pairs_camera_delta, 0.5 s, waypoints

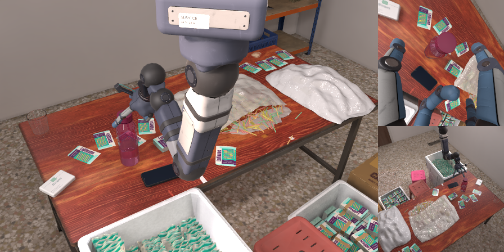R -161 -32 1277, -24 44 87, 87 -30 39, 150, tips 0 -95 142, 86 0 147, 0 98 141, 20 0 94. Base. Camera 1005, 0 -79 -61

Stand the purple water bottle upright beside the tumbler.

position x=-35 y=-13 z=+13 rotation rx=-0.2 ry=-2.4 rz=-1.4 thumb thumb_x=+0 thumb_y=+0 thumb_z=+0 index index_x=+0 index_y=+0 index_z=+0 middle middle_x=+0 middle_y=+0 middle_z=-1 ring ring_x=+0 ring_y=+0 ring_z=+0 | base forward=+0 left=+0 turn_left=+0.0
